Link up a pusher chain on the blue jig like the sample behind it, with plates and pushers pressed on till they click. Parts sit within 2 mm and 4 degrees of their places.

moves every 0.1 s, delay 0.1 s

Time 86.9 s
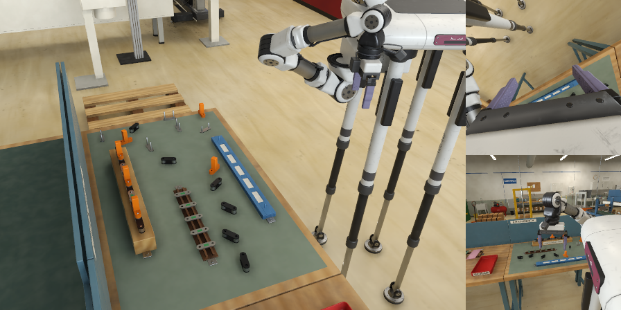C534 R593636528500600500500500400110e531618580

hold
B502498502
B506494506
B512487512
B518481519
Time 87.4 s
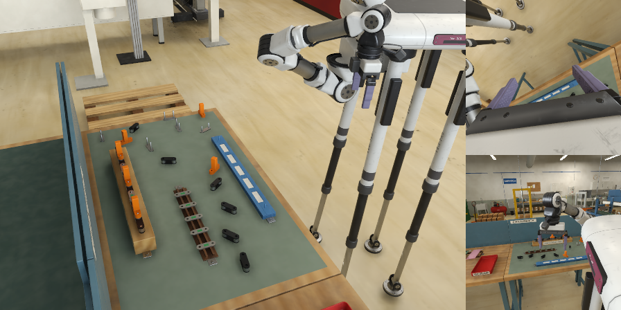C534 R592636529500600500501500400110e530618580

B523475525
B528470530
B533466534
B537462538
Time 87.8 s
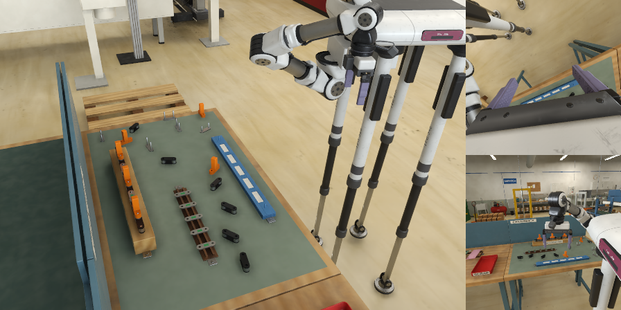C534 R589636534500600500508500400110e524617581

B539460540
B540459541
B540459542
B539460541
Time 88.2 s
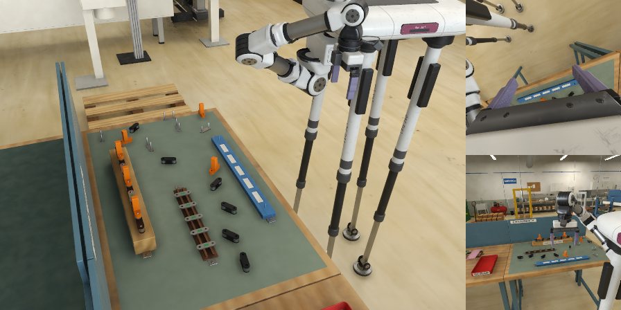C534 R580636544500600500522500402110e509617581

B537461539
B535464536
B532468533
B527472529
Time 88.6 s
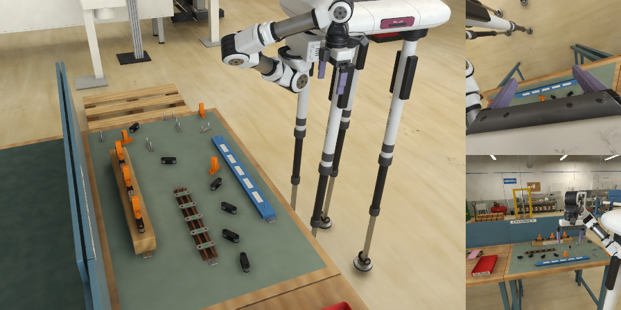C534 R573636551500600500532500405110e498617580

B522477523
B516483517
B510489511
hold
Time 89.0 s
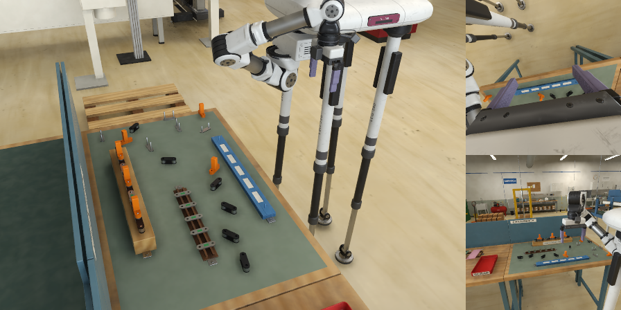C534 R569636554500600500537500407110e493618579

hold
hold
hold
hold
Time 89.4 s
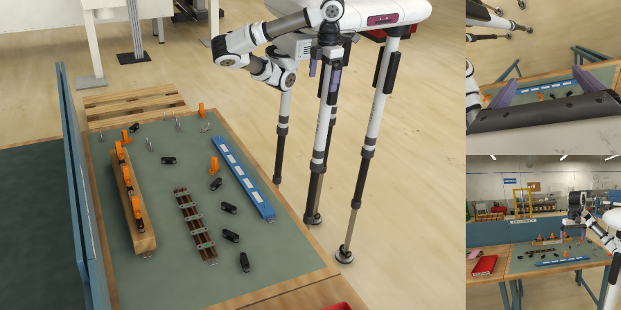C534 R569636554500600500537500407110e493618579

hold
hold
R489505500500501500500
R477511501500503500500
R461519502500507500500
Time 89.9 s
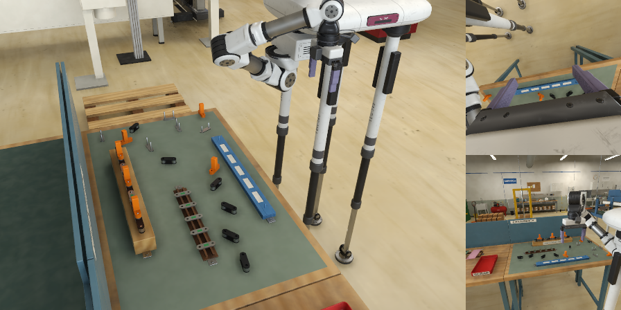C534 R566637554500600500536500407110e489620580

R451524503500509500500e461521531
R446527506500511500500e458512550
R445528509500513500488e461510557
R446528512500515500500e467507563
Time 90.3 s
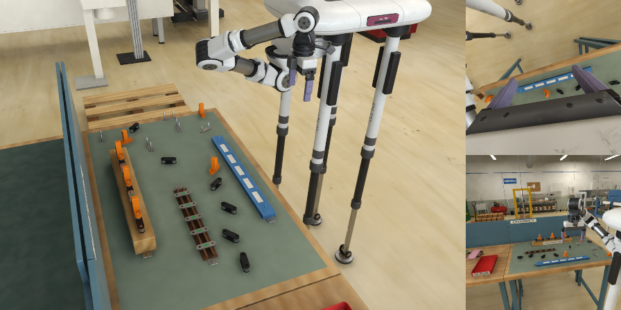C534 R546647556500600500523500403110e472626599

R446529513500516500475e472511562
R447529516500517501500e478511563
R449530519500518500473e484510566
R451530523500519500500e489513565
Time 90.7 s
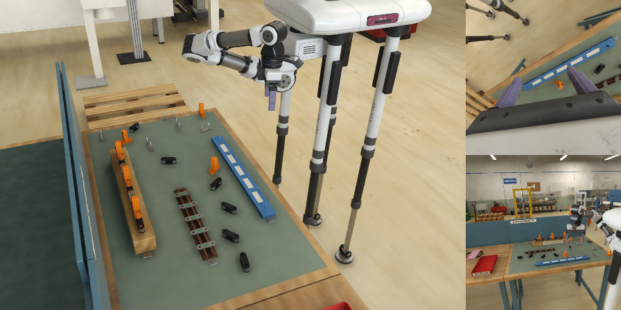C534 R524660562500600500499500400078e463631626

R451529525500519500490e497508569
R453529528500519500500e502510567
R454529531500519501496e505514564
R457530534500518501500e513508565
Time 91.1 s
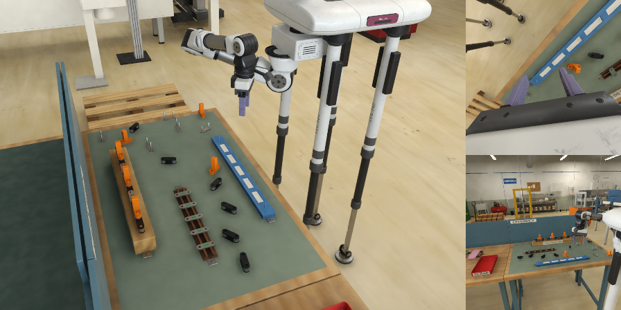C534 R504672574501600500472500404058e462637654

R458530536501518500500e518508563
R460529538500517500500
R462528540500516500500
R464528542500515501500
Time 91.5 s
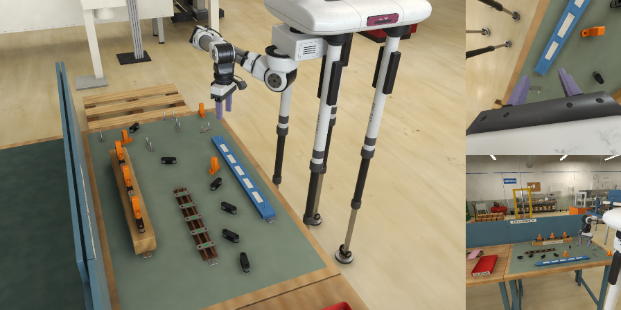C534 R487685589501600500449500414058e470644679

R467528544501513501500
R471526542501511500500e531512544
R475522539500508500500e534500537
R482516530500505501500e527499527
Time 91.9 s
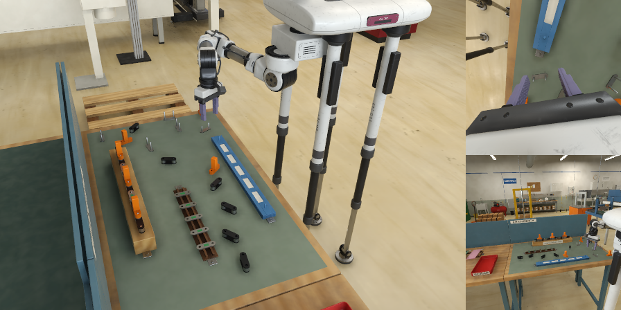C534 R474696607501600500434501425058e483650697

R488511521500503501500
R494506510
R498502503500501500500
hold
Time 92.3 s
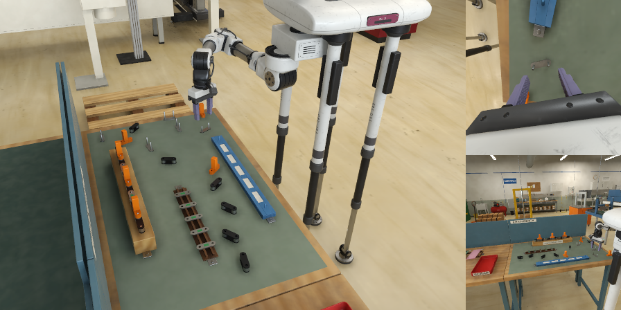C534 R470700615500600500431500427058e488652702

hold
hold
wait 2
R502509501
R504519501
